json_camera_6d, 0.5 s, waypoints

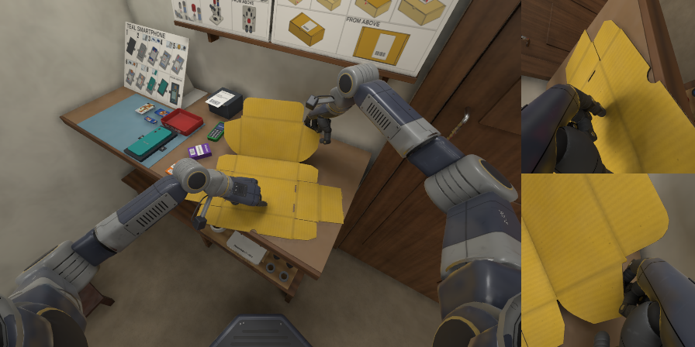R 182 -111 700, 9 78 62, -39 -55 74, 29, tips 16 16 107, 16 77 108, 6 43 74, -10 40 66, -21 39 60. L -35 92 668, 6 30 95, -99 -10 9, 55, tips 9 1 125, 13 -96 126, 6 -44 72, -9 -40 64, -21 -40 58. Base. Head 0 50. Camera 586, 0 -64 -77
{"right": {"position": [0.182, -0.111, 0.700], "rotation": [-0.919, 0.304, -0.252, -0.385, -0.548, 0.743], "gripper": 0.029, "thumb": [0.016, 0.016, 0.107], "index": [0.016, 0.077, 0.108], "middle": [0.006, 0.043, 0.074], "ring": [-0.010, 0.040, 0.066], "little": [-0.021, 0.039, 0.060]}, "left": {"position": [-0.035, 0.092, 0.668], "rotation": [-0.122, 0.948, -0.292, -0.991, -0.099, 0.092], "gripper": 0.055, "thumb": [0.009, 0.001, 0.125], "index": [0.013, -0.096, 0.126], "middle": [0.006, -0.044, 0.072], "ring": [-0.009, -0.040, 0.064], "little": [-0.021, -0.040, 0.058]}, "base": [0.000, 0.000, 0.000], "head": [-0.001, 0.871]}

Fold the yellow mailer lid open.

{"right": {"position": [0.182, -0.104, 0.695], "rotation": [-0.858, 0.391, -0.334, -0.504, -0.512, 0.696], "gripper": 0.028, "thumb": [0.016, 0.016, 0.107], "index": [0.017, 0.074, 0.106], "middle": [0.006, 0.043, 0.074], "ring": [-0.010, 0.040, 0.065], "little": [-0.021, 0.039, 0.059]}, "left": {"position": [-0.037, 0.097, 0.676], "rotation": [-0.125, 0.944, -0.307, -0.991, -0.101, 0.093], "gripper": 0.059, "thumb": [0.015, 0.003, 0.125], "index": [0.015, -0.097, 0.126], "middle": [0.006, -0.044, 0.071], "ring": [-0.010, -0.040, 0.064], "little": [-0.021, -0.040, 0.058]}, "base": [0.000, 0.000, 0.000], "head": [-0.002, 0.871]}
